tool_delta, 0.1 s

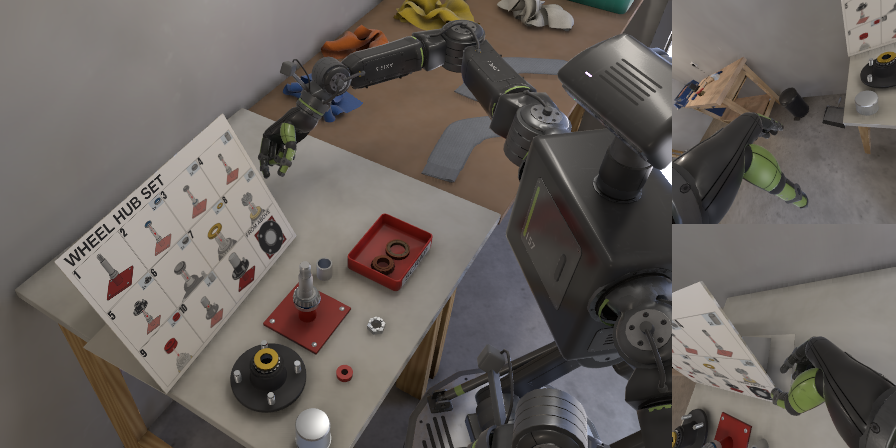R -123 858 970, -14 51 -85, -76 50 42, 14, tips 15 26 124, 16 67 124, 6 43 74, -10 40 66, -21 39 59. L 97 764 271, 0 100 0, 99 0 16, 96, tips 15 12 123, 21 -106 124, 4 -106 125, -13 -107 122, -28 -104 102. Base. Camera 989, 0 72 69, 100 0 0

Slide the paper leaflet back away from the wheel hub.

R519505522500501501486t502525492i503478492m500500497r500500497l500500498 L500500500 B500500500
